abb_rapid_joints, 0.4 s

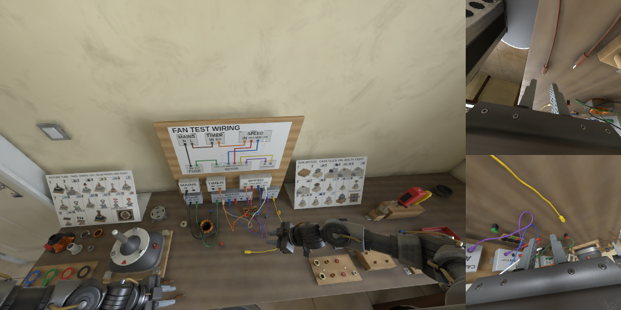R joints 29 52 -76 107 -23 -20 46, 396 -195 108, 29 54 -79, -89 46 0, 28. L joints 38 57 -113 111 -3 -16 28, 235 223 64, 8 -57 -82, 99 14 0, 28. Torso joints 921. Base. Camera 134 -6 864, 74 -6 -67, -7 -100 0
T_ROB_R: MoveAbsJ [29.2,51.7,-76.1,106.8,-23.0,-20.5,45.8], vmax, fine, tool0;
T_ROB_R: g_MoveTo 27.7;
T_ROB_L: MoveAbsJ [37.7,56.5,-113.1,110.8,-3.1,-15.6,27.9], vmax, fine, tool0;
T_ROB_L: g_MoveTo 27.8;
Set_torso [920.9];
Set_base [0.0,0.0,0.0];

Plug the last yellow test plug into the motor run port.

T_ROB_R: MoveAbsJ [32.7,42.8,-79.8,99.0,-29.7,-12.4,33.7], vmax, fine, tool0;
Set_base [0.1,0.0,0.0];
